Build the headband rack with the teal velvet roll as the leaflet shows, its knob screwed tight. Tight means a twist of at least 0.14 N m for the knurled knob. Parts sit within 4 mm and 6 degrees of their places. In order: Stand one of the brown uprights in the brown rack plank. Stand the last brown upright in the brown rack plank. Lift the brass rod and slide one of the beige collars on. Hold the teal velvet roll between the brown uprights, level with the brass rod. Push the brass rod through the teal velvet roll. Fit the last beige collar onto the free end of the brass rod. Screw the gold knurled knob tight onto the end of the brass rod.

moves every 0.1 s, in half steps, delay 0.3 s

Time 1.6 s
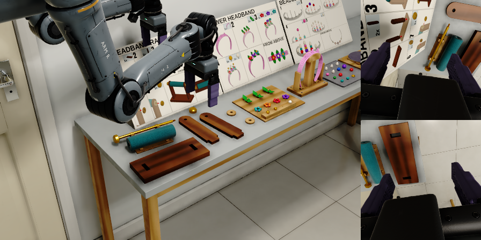C533 R510660526500600500558500418094e460613450 L472657609500600500558500418094e402610553

hold
B502497503
B507489511
B513478522
B519468532
B525459540
B530453547
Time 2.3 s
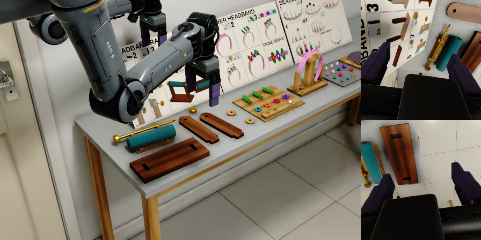C533 R511660527500600500560500420094e462613450 L472657609500600500560500420094e403610552

B533449551
B534447553
B533448552
B531451549
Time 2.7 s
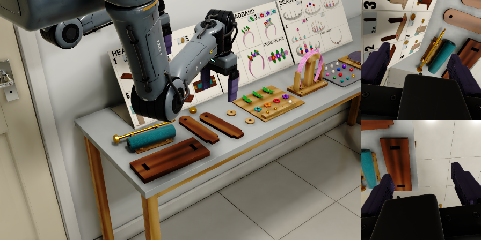C533 R525660532500600500569500428094e484613450 L476657609500600500569500428094e412610544

B528456545
B523463538
B517471529
B511481518
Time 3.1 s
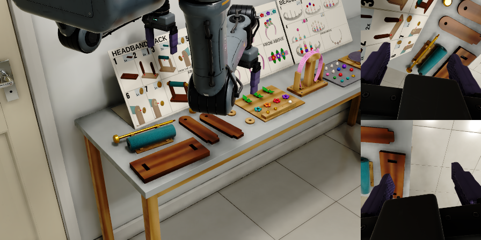C533 R540660541500600500580500440094e512613453 L479657609500600500580500440094e427610535

B505492508
B501498505
B500498511
B501495520
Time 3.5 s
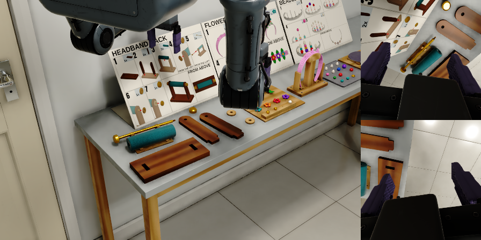C533 R547660546500600500584500446094e528613458 L481657609500600500584500446094e436610531

B502492529
B503489537
B504486544
B504484551
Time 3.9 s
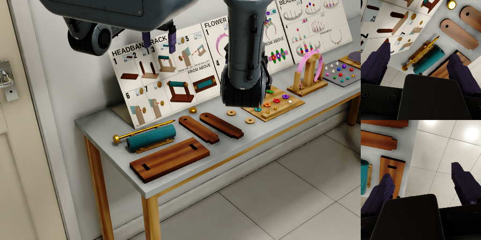C533 R544660549500600500587500450094e530613459 L476657609500600500586500450094e435610529

B504483558
B505482565
B506480570
B506479573
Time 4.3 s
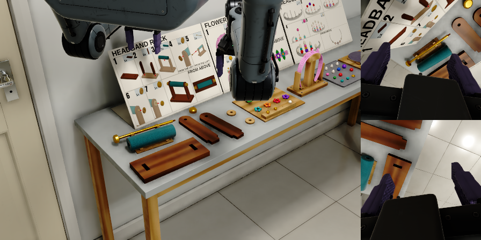C533 R537660557500600500593500463094e535613466 L461657607500600500593500463094e432610523

B506478576
B507478579
B507477581
B507477581
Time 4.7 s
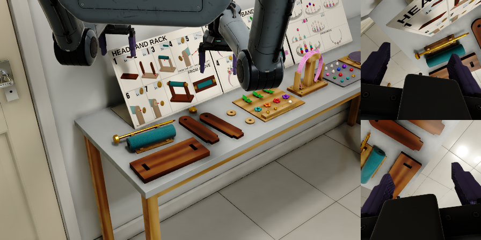C533 R524660568500600500599500484094e541613478 L439657600500600500599500483094e429610512

B507477581
B507477580
B506478577
B506479574
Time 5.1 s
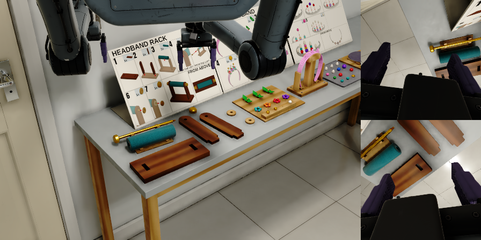C533 R506660576500600500600500508094e545613493 L416657586500600500600500508094e428610498

B506480570
B506482566
B505483560
B504485553
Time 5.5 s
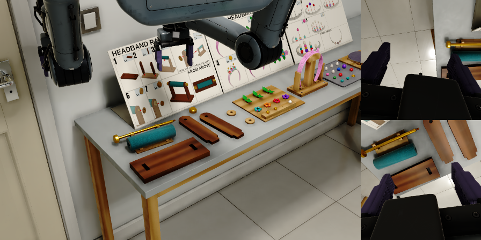C533 R488660579500600500595500531094e546613508 L398657568500600500595500531094e430610485

B503487546
B503489539
B502491531
B501493523
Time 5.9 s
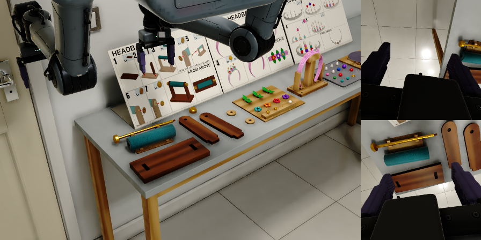C533 R474660579500600500588500548094e543613520 L387657552500600500588500547094e434610476

B501496514
hold
hold
hold
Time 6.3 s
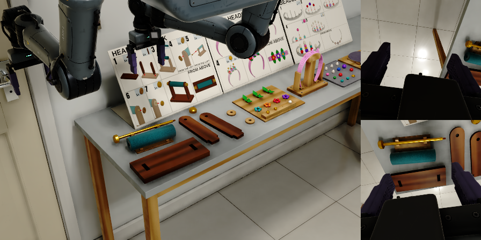C533 R467660578500600500584500555094e541613526 L383657544500600500584500555094e437610471

hold
hold
hold
R500508500e500508500 L500508500e500508500
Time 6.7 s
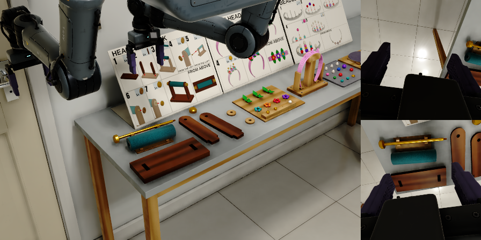C533 R467660578500600500583500555094e541613526 L383657543500600500583500555094e437610471

R500524500e500524500 L500524500e500524500
R500540500e500538500 L500540500e500538500
R500550500e500542500 L502550499e500542500
R500550500e502542499 L500550500e502542499
R500544500e502542499 L500546500e500542500
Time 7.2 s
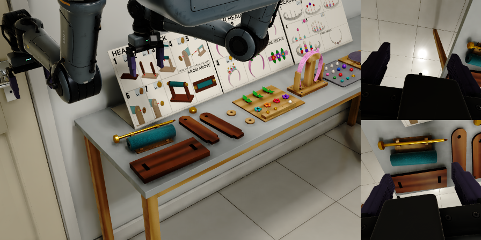C533 R467664578500600500583500555094e541616526 L383661543500600500583500555094e437612471

R500542500e500542500 L500542500e500542500
R500538500e500542500 L500538500e500542500
R500540500e500542500 L500540500e500542500
R500538500e500542500 L500538500e500542500
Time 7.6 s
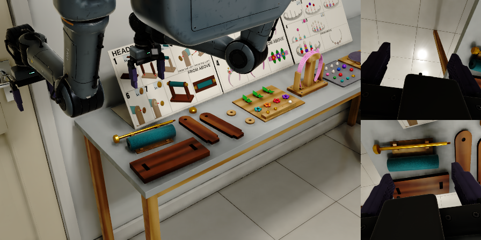C533 R467674578500600500583500555094e541625526 L383672543500600500583500555094e437622471

R500528500e498540501 L500528500e498540501
hold
hold
hold
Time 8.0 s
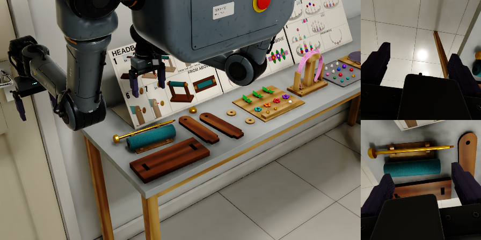C533 R467683578500600500583500555094e541634526 L383680543500600500583500555094e437631471

hold
hold
hold
hold
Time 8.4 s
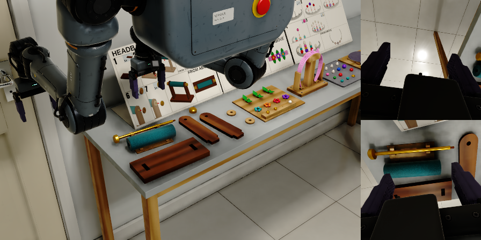C533 R467683578500600500583500555094e541637526 L383681543500600500583500555094e436634471

hold
R513506501499500498473e498500489 L505502504502504503460
R530512502496498498500e505502485 L512504507506510508460
R555524504492496496500e519506482 L524508511510518512460
R578534506491496494500e529508478 L532510515515526519500
R598540507490494492500 L542512523521532524460
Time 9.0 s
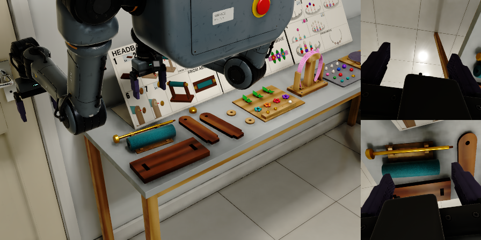C533 R469684578501600499583500555094e540637525 L383681544498600501585501553094e437634470

R611546508489492491500 L545512525522538526460
R616550509488492489500 L551512526524540525463
R615548510488494489500 L553512530524542525500
R615546510488494489500 L556512530524544522500
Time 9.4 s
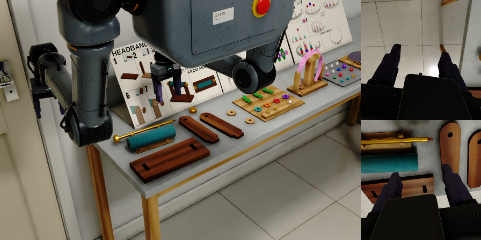C533 R487692580506600492581500559067e546638520 L391683548484598515593509535056e442637462

R612546510488494489500e515502497 L558512529525544520500
R602542509489494491500e509502503 L563512530522546515500
R585534506490494492500e513500508 L565512529519550511500
R563524504491496494500e515500509 L569514529517552508500
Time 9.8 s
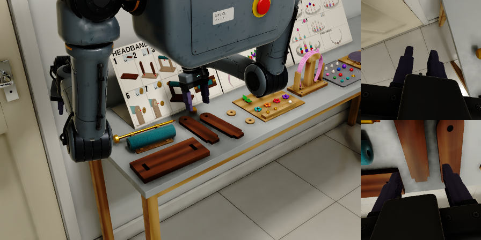C533 R512702582514598483578499563067e554639517 L403686554476589539597523507026e444639448

R538516503495498496500e512500507 L574516528514552503500
R517508503 L574518528508554497500
L575518527501554494500
L579518525494552492500
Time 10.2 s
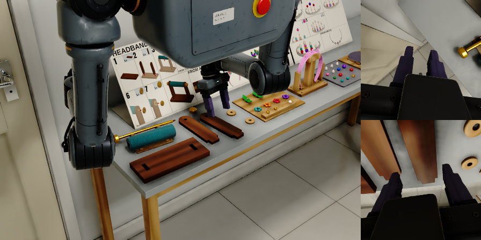C533 R529709583520595477575500566067e556640518 L418689561488581557591532474026e446639442

L583520524487550487500
L584522521480548484500
L580520519476546485500
L571516517474540486500
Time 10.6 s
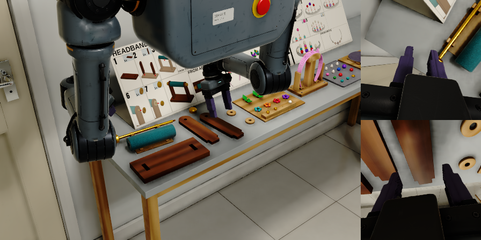C533 R530710583520595477575500566067e557640519 L435693566515581556575528440026e445639449

L561514512475532488500
L543510507482524490500
L525504505488514493500
L510502501493506497500
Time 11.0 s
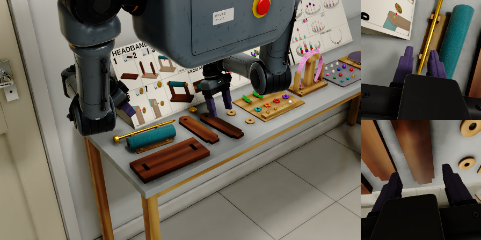C533 R530710584520595477575500566067e557640519 L452697570539586534554508416026e443635470

L503500501
hold
hold
hold
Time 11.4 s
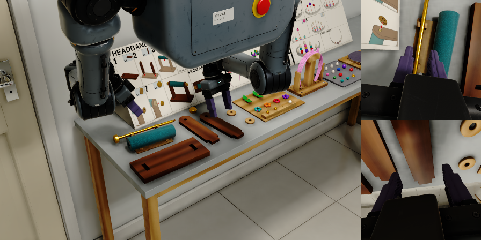C533 R530710584520595477575500566067e557640519 L457698571545586523546500411026e442631481

Le478496500
Le457490500
Le450486500
Le451484501
Le452484503
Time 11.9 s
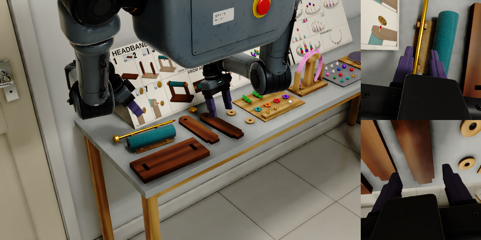C533 R530710584520595477575500566067e557640519 L457698571545586523546500411026e440631481

Le453482505
Le454478506
Le457474507
Le459474510
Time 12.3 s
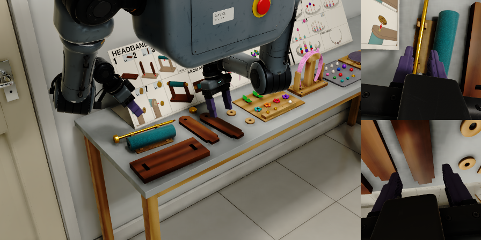C533 R530710584520595477575500566067e557639519 L457698571544587523547500412026e429627481

Le460472512
L501498502e460470512
Le464468514
Le467468515
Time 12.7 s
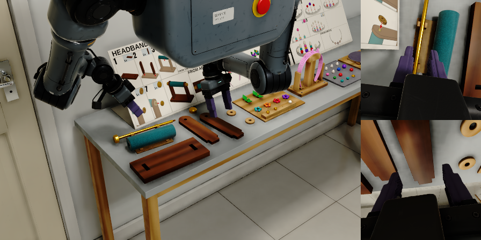C533 R530710584520595477575500566067e557639519 L457698571544587523547500412026e420622483

Le468466517
L499500498
hold
Le497494502
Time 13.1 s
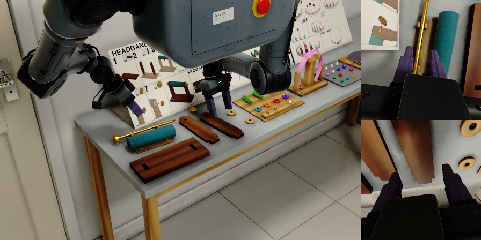C533 R530710584520595477575500566067e557639519 L457698571544587523547500412026e412615486

hold
hold
R499510498
R501524497
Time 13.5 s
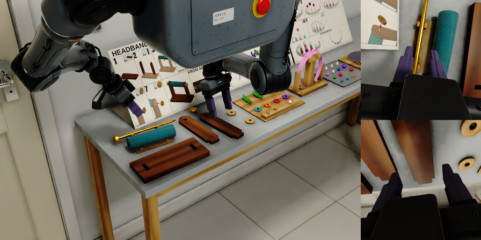C533 R530710583520595477575500566067e557639519 L457698571545587523547500412026e409612487

R499544498
R498556501
R500548500
R500532500500500500460
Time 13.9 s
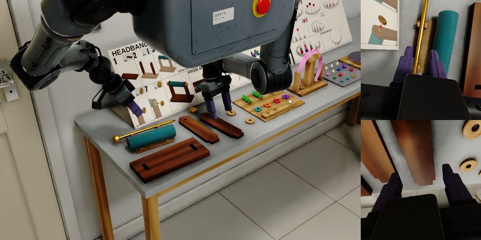C533 R530712583520595477575500566067e558639520 L457698571544587523547500412026e409612487

R498516501500500500460
R498506501500500500460
hold
hold
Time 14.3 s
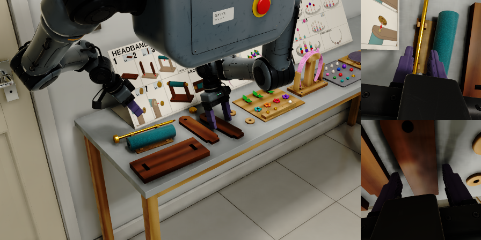C533 R530722583521595477575500566067e560639524 L457698571544587523547500412026e409612487

R502500499500500500460
R502500499500500500490
R500500500500500500490
R500500500500500500490
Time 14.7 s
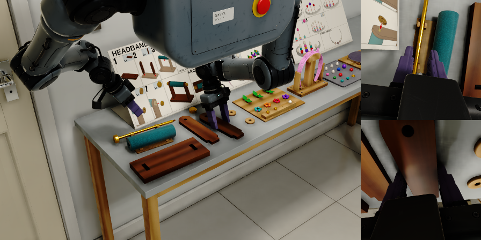C533 R530723583521595477575500566052e560639525 L457698571544587523547500412026e409612487

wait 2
R500488500
R496472498501498502500
R483454489506492508500
R468442478513484516500
R453446462518474524500
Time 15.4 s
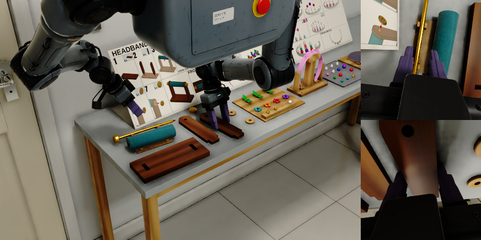C533 R530722583521595477575500566051e560639524 L457698571544587523547500412026e409612487

R440454453523468531500
R433458449524464532500
R433458449522464533500
R430460448519464536500
